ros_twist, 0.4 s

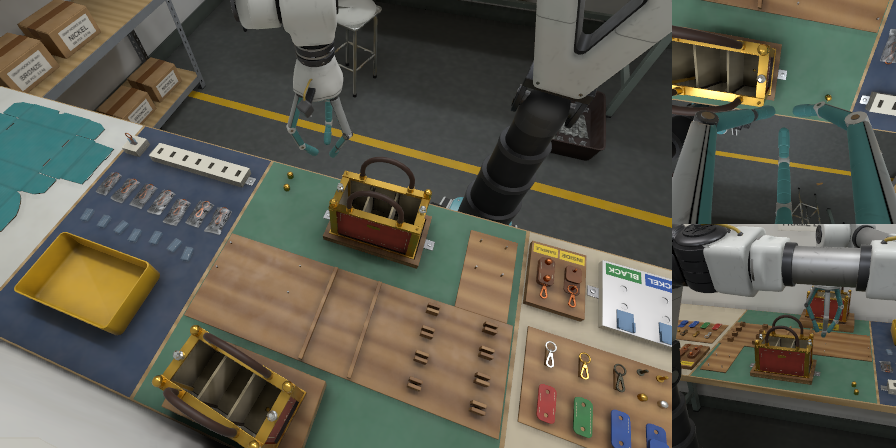R 348 -369 194, 0 1 -100, -21 -98 -1, 27, tips 0 -20 200, 18 10 200, -17 10 200. Base. Camera 773 -84 740, -44 -28 -86, -49 87 -4

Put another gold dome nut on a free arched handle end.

twist: {linear: {x: 0.027, y: -0.138, z: -0.174}, angular: {x: -0.01, y: 0.00, z: -0.39}}
gripper: {position: 0.027}
thumb: {thumb_x: 0.000, thumb_y: 0.000, thumb_z: 0.000}
index: {index_x: 0.000, index_y: 0.000, index_z: 0.000}
middle: {middle_x: 0.000, middle_y: 0.000, middle_z: 0.000}
cmd_vel: {linear: {x: 0.000, y: 0.000}, angular: {z: 0.000}}
